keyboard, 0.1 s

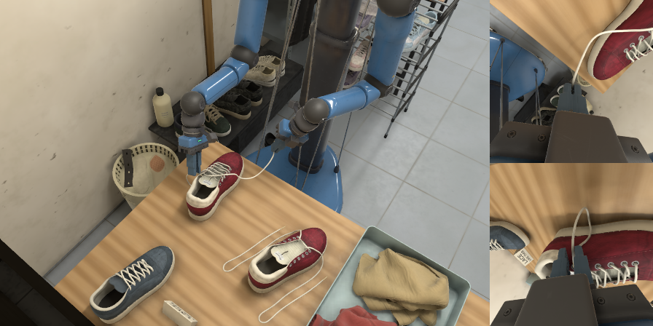R -145 1135 793, 0 83 -55, 54 47 70, 12. L 124 1118 880, -47 88 7, -88 -47 1, 3. Base. Camera 2039, 1 81 59, 100 -2 0

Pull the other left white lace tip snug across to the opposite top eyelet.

R> z5 L> x3
